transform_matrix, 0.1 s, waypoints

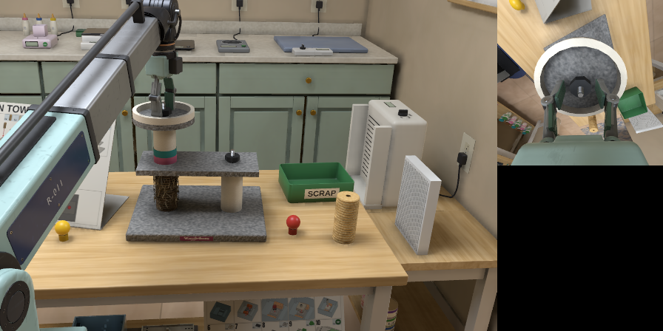R 799 -207 1017, 0 0 -100, 90 -44 0, 53. Base. Camera -460 -279 1405, 91 -10 -39, -10 -99 3
matrix: 0.440 0.898 0.002 0.799 0.898 -0.440 0.001 -0.207 0.002 0.001 -1.000 1.017; gripper: 0.053
base: 0.000 0.000 0.000

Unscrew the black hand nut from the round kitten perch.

gripper: 0.013
base: 0.000 0.001 0.000
